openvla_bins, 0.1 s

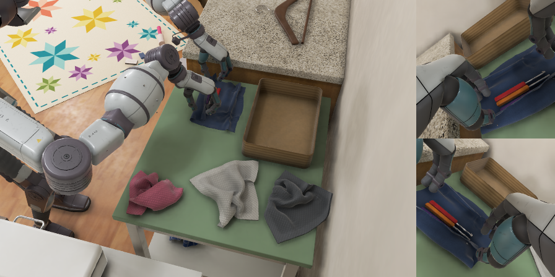R -23 -112 1427, 1 65 76, 100 4 -5, 30, tips 21 33 153, 30 83 154, 6 83 154. L 22 -242 1541, 0 65 76, -96 -20 17, 30, tips 21 -33 153, 30 -83 155, 6 -83 154. Camera 1079, -1 -65 -76

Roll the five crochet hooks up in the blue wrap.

128 128 129 128 128 128 44 128 129 128 128 127 128 128 127 128 127 128 129 128 128 128 45 128 127 128 128 130 128 128 129 128
